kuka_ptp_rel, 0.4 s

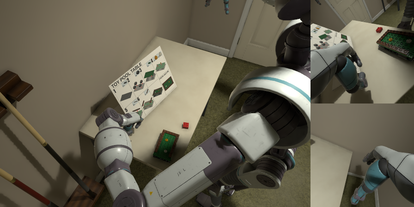R joints 16 73 12 109 68 -72 15, 604 -572 1113, 0 0 -100, 100 0 0, 119, tips 21 -14 152, 30 130 154, 6 130 155. L joints 46 62 -53 101 98 -60 -71, 539 292 812, 1 -1 -100, 2 100 -1, 10, tips 24 -37 133, 26 -80 135, 9 -55 92. Torso joints 533. Camera 47 690 1866, 39 -46 -80, -77 -64 0

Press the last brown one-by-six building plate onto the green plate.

L: PTP_REL {A1 7.51, A2 -7.70, A3 0.13, A4 -19.57, A5 2.85, A6 -15.77, A7 -20.48}
L: GRIP(10.3)
